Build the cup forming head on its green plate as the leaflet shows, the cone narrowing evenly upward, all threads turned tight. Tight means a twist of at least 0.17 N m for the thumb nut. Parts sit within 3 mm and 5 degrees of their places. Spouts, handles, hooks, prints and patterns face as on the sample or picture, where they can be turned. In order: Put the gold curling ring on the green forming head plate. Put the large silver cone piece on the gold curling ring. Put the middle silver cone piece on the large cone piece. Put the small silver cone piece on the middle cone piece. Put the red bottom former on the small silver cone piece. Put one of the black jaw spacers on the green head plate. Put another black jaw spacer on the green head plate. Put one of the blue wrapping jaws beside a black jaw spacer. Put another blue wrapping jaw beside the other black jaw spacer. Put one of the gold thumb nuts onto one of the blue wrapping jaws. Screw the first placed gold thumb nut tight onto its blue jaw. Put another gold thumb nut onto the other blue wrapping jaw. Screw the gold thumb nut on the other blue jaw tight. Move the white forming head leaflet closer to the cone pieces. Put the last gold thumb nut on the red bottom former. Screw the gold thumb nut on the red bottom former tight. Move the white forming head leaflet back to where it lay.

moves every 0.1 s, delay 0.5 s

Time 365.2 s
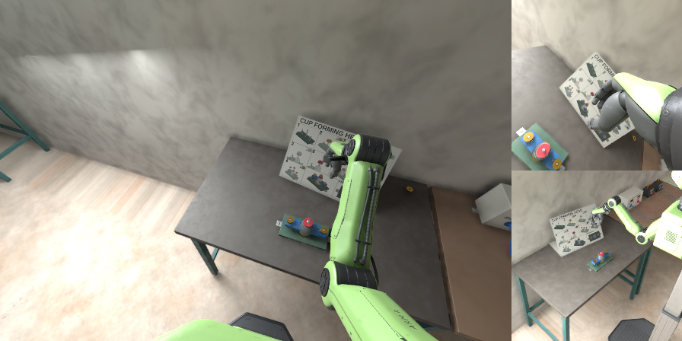C551 R559639360500600500508500600030t515524624i523570625m506569625r490540566e544625271

hold
hold
hold
hold
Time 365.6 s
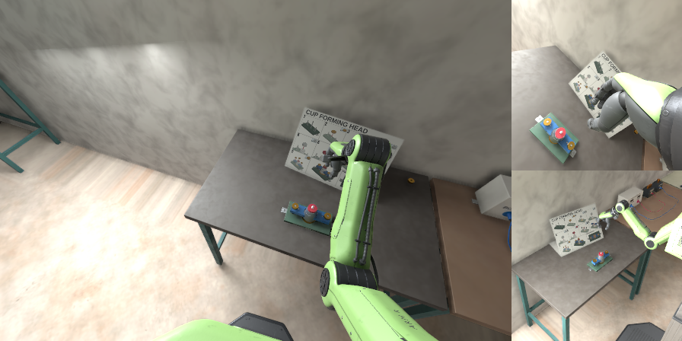C551 R559639360500600501508499600030t515524624i523570625m506569625r490540566e545625274

hold
hold
hold
R500501500 B500500500
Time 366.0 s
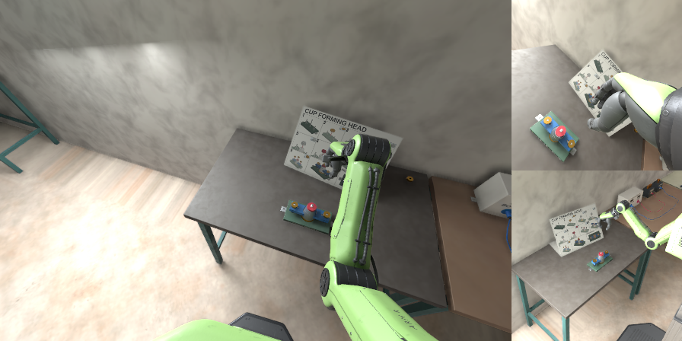C552 R559639360500600500508500600030t515524624i523570625m506569625r490540566e545625273

R500505500e500505500
R500513500e500513500
R500521500e500520500
R500527500e500524498
